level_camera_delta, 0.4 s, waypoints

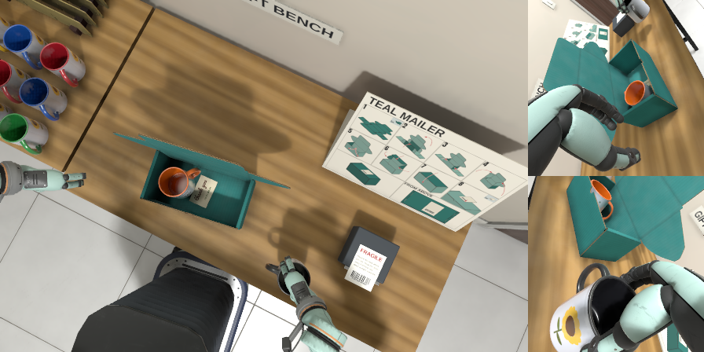R 60 945 -153, 0 100 1, -39 0 92, 75, tips 13 -5 104, 18 82 105, 3 83 105. L -443 832 79, -1 99 14, -100 0 -5, 35, tips 12 -15 105, 17 -63 106, 4 -62 105. Base. Camera 1090, -1 99 11, 100 1 0

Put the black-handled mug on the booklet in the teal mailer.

R461438548500497500485t501529502i499480501m500488499 L499500500500500500499t500500499i500500500m500500500 B500500500
